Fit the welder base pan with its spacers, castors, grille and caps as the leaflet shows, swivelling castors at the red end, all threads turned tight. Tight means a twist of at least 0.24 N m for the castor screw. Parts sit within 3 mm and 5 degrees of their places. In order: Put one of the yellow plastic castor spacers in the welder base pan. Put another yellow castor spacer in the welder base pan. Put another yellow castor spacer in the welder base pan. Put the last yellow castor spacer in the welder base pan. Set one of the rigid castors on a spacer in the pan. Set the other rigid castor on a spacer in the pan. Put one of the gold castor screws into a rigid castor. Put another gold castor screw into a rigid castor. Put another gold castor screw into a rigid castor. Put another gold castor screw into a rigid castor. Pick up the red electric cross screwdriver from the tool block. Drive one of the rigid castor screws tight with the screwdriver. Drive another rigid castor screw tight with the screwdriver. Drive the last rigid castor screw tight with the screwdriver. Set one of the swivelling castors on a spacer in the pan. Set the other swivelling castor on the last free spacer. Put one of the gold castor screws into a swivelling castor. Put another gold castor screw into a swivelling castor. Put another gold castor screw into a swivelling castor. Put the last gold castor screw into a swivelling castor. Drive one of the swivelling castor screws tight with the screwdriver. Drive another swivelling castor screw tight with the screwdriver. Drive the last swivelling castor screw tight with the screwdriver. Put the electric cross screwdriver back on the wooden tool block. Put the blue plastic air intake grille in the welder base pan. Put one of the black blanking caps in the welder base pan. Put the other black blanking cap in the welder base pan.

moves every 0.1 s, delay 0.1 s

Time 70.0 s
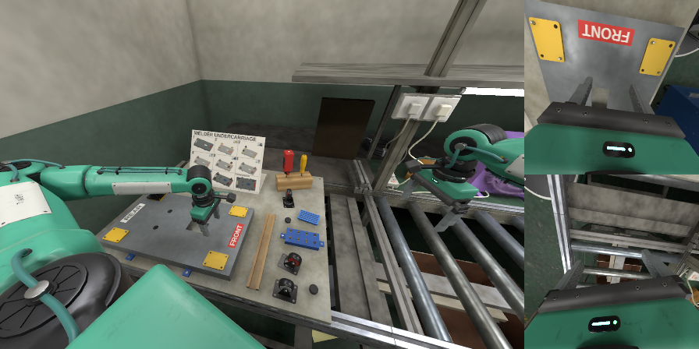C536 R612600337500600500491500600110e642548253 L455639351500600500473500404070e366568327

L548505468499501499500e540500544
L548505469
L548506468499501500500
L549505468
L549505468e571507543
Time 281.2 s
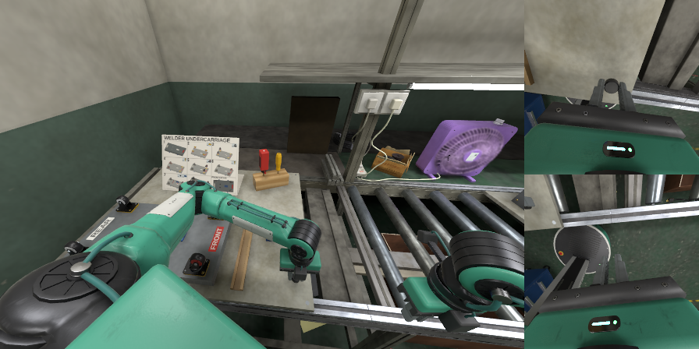C536 R579621282500600500600500501013e652560230 L525655317500600500600500491026e440607360

L452493523
L450497524
L449497525
L450497524
L449498524
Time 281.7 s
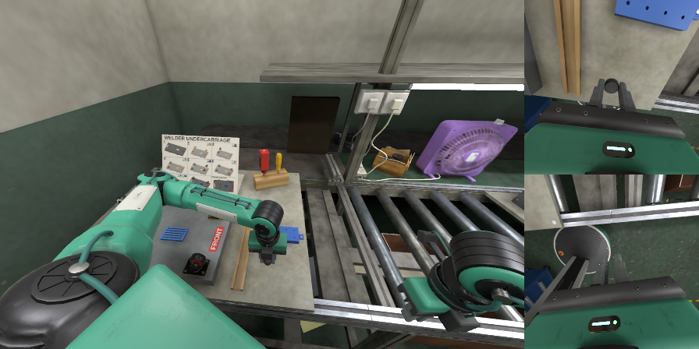C536 R579620282500600500600500501013e652560230 L501649328501600500600499491026e411596357

L449498524
L449498524
L449497523
L449497522
L447497520500500501500
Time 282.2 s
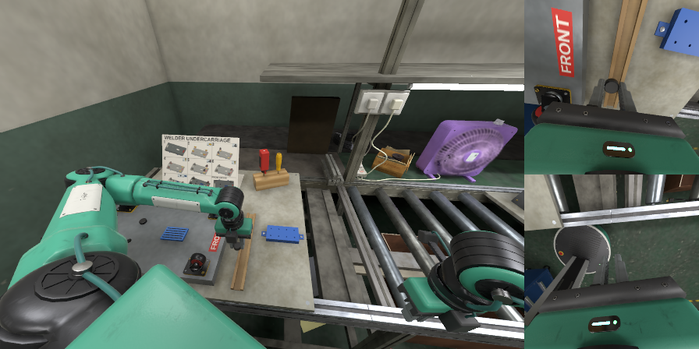C536 R580620282500600500600500501013e653560230 L475647339501600500600499491026e381582342

L447498517
L446497515
L445497513
L445497510
L444497508e477470451
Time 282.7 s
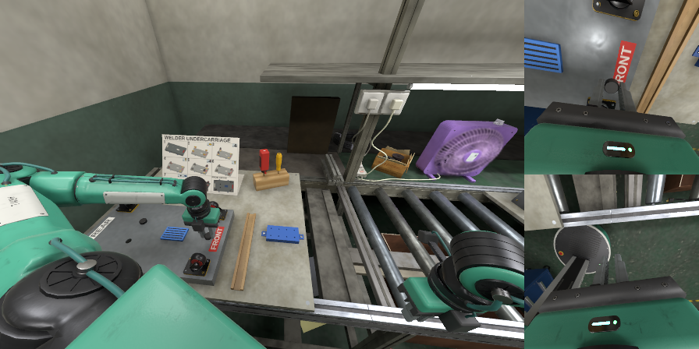C536 R580620282500600500600500501013e653560230 L447644347500600500600500491026e362565321

L444497505e480473449
L444497504
L444497502
L444498502500500501500
L444497501
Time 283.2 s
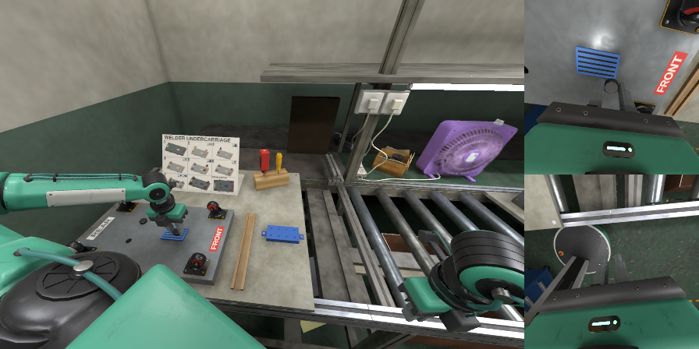C536 R580620282500600500600500501013e653560230 L418642349500600500600500491026e353551297

L444497501e496479456
L444497501e497483458
L444498502e499484462
L444498501e500487464
L447500501
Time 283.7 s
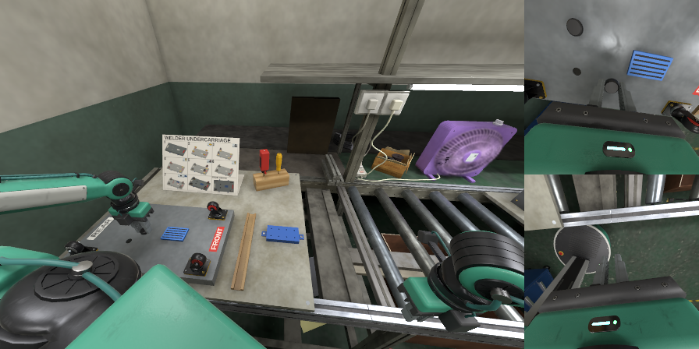C536 R580621282500600500600500501013e653561230 L390640348500600500600500491026e351542280

L459510501
L474521501
L487518502
hold
hold
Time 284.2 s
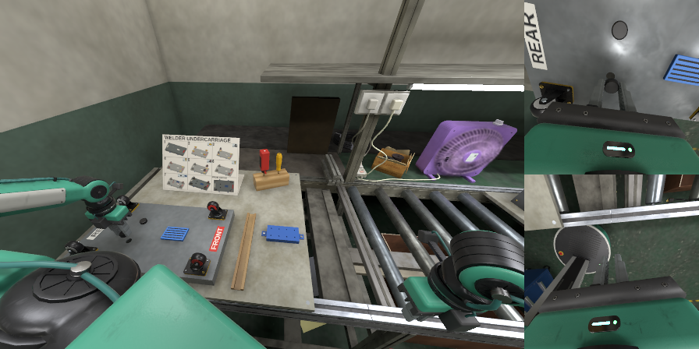C536 R580620282500600500600500501013e653560230 L372644348500600500600500491026e351542276

hold
hold
L499509502
L499516502
L499519501
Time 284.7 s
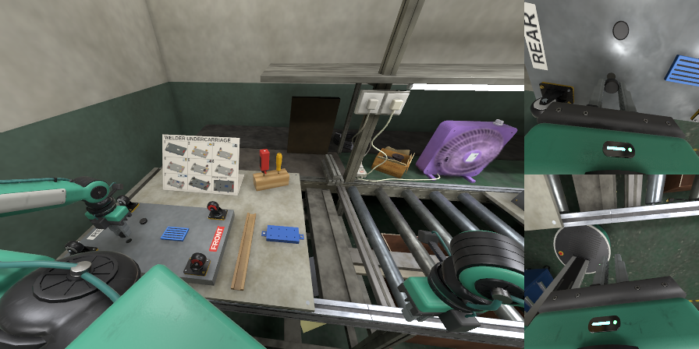C536 R580621282500600500600500501013e653560230 L372645348500600500600500491026e351542276

L499517501
L499510501
hold
L500502501
hold
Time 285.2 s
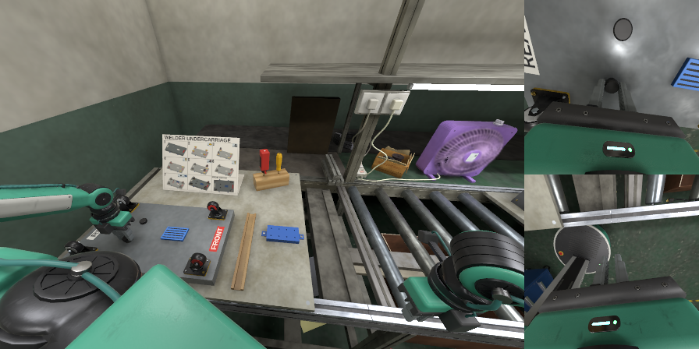C536 R580621282500600500600500501013e653560230 L371651348500600500600500491026e351543279

hold
L499505502
L499507501
L499508501
L499508501
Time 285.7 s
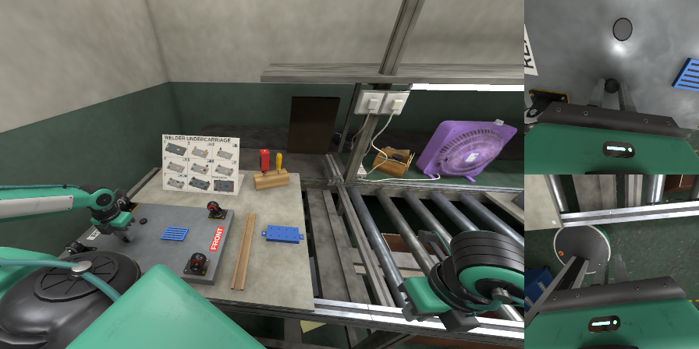C536 R580621282500600500600500501013e653560230 L372652348500600500600500491026e351544280

L499508502
L500508502
L500502502
hold
hold
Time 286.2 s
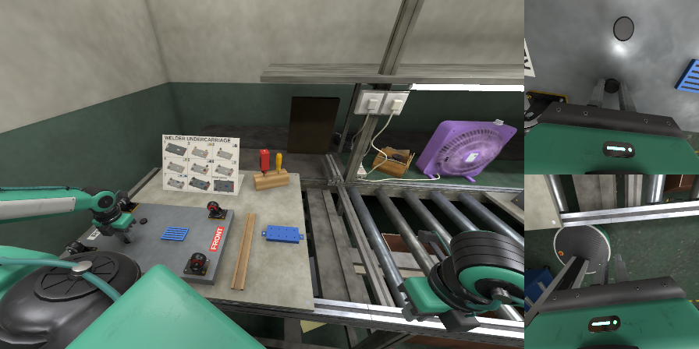C536 R580621282500600500600500501013e653561230 L371654348500600500600500491026e351544281

hold
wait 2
L500506501
L500509501
L500510501
L500509502
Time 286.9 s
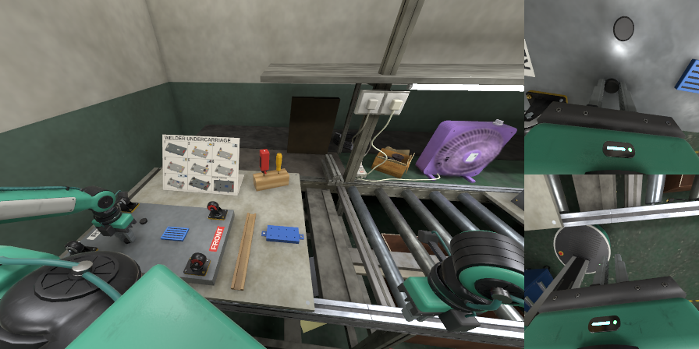C536 R580621282500600500600500501013e653560230 L371654348499600500600501491026e351544281

hold
hold
L500505502
L500501502
L500500502
hold
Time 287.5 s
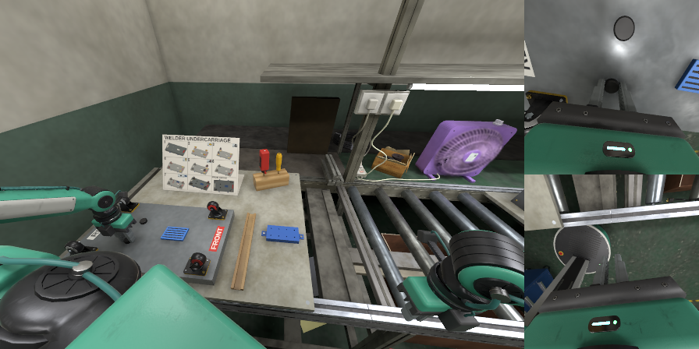C536 R580621283500600500600500501013e653560230 L371654348500600500600500491026e351544281

hold
hold
hold
L500502501
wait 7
L500502501500500500511
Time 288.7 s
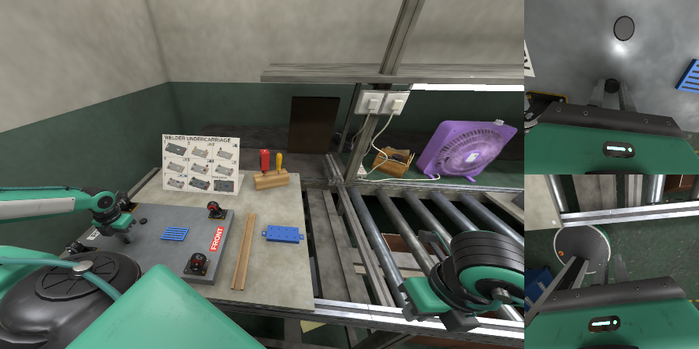C536 R580621282500600500600500501013e653560230 L372654348500600500600500491026e351544281

hold
hold
hold
L498499502
L499489502
L502478502
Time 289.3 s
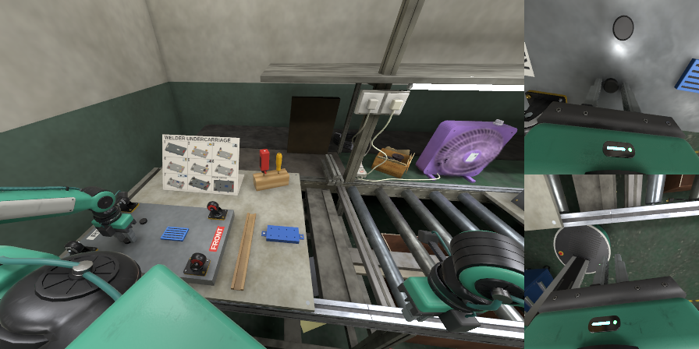C536 R580621282500600500600500501013e653560230 L372653348500600500600500491037e351544281

L513469503
L526466506
L538469508
L544476509e500498498
L547479510499500499500
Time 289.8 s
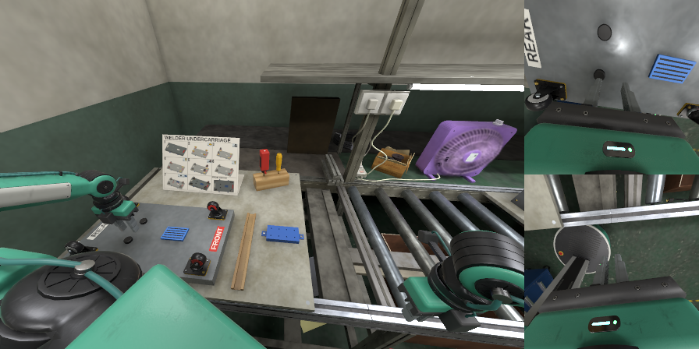C536 R580621282500600500600500501013e653560230 L381638350499600500600501491037e352540277

L548479510500499499500
L548478509
L546479509
L542481508
L534485507499500499500
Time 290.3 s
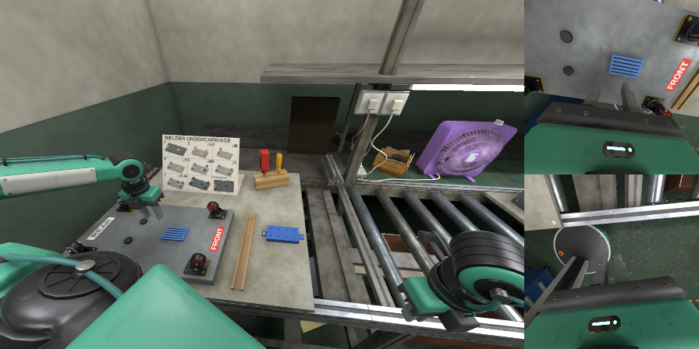C536 R580621282500600500600500501013e653561230 L406626354499600501600501492037e352543287

L519492505
hold
hold
hold
hold
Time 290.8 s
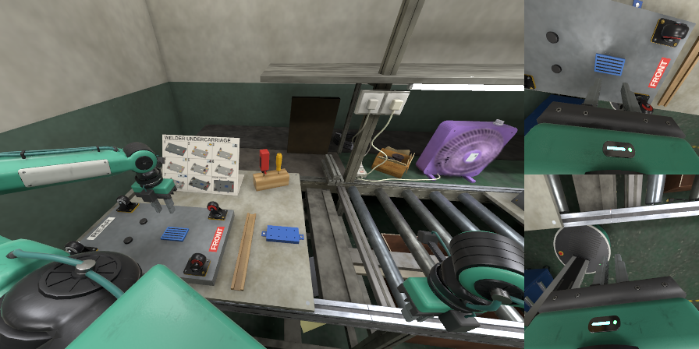C536 R580621282500600500600500501013e653561230 L415621355500600500600500492037e353546293

L500502502
hold
hold
hold
hold
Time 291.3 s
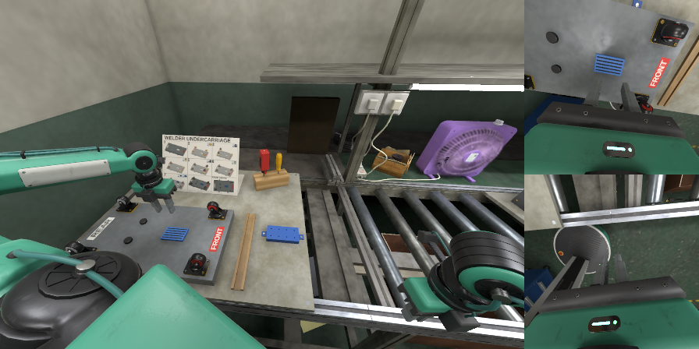C536 R580621282500600500600500501013e653561230 L415621355500600500600500492037e353546293

hold
hold
hold
hold
hold
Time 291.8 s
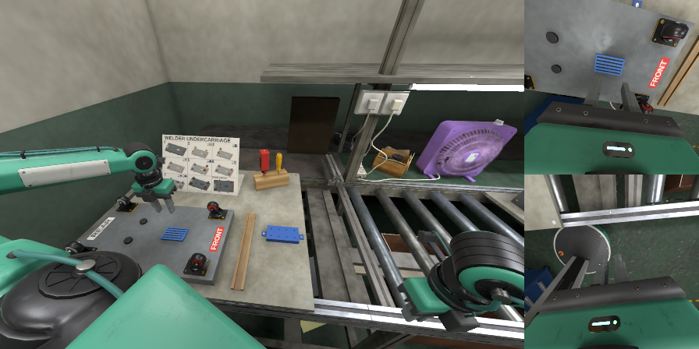C536 R580621282500600500600500501013e653561230 L415621355500600500600500492037e353546293

done
